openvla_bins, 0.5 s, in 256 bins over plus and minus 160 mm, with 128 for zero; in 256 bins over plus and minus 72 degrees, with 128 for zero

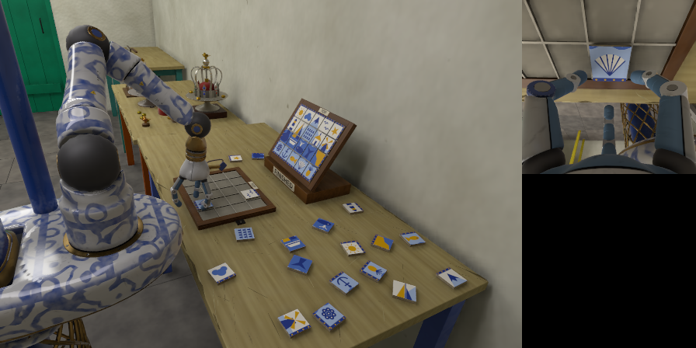R -215 85 1074, -14 89 43, -5 42 -90, 71, tips 0 -44 146, 38 22 146, -37 21 146. Base. Camera 626, 4 -88 -47

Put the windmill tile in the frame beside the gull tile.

165 137 78 128 127 128 128 128 128 128 128 128 128 128 128 128 128 128 128
